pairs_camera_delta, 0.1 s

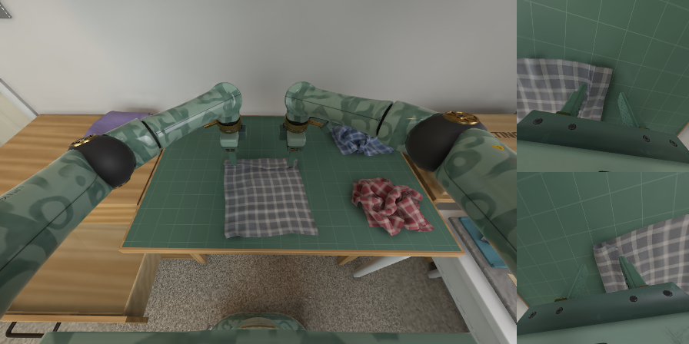R 106 -63 649, 0 57 82, -1 82 -57, 58. L -80 -62 649, 1 57 82, 1 -82 57, 57. Base. Head 0 52. Camera 1323, 0 -62 -78

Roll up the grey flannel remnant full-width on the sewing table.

R: position x=-12 y=+13 z=+2 rotation rx=-3.0 ry=+0.0 rz=+0.0 | L: position x=+8 y=+12 z=+3 rotation rx=-2.5 ry=+0.0 rz=+0.0 | base forward=+0 left=+0 turn_left=+0.0 | head pan=+0.0 tilt=+0.1
